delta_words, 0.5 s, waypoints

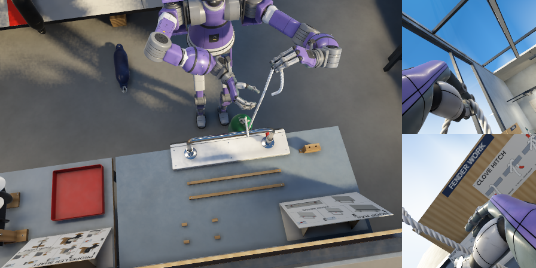R 194 1192 636, 95 7 -31, -31 2 -95, 45, tips 16 17 124, 21 77 125, 4 77 125, -13 77 122. L 225 917 620, -92 31 -26, 27 95 17, 0, tips 14 -47 124, 22 -50 125, 4 -44 124, -12 -47 122. Base. Camera 1689, -3 93 37, 100 3 0

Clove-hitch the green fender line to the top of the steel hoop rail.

R right 30 down 2 near 9 tipnear 1 open 1t500500500i500500500 L up 1 away 1 tipaway 0t508459473i495528484m502510493r500500500 B500500500
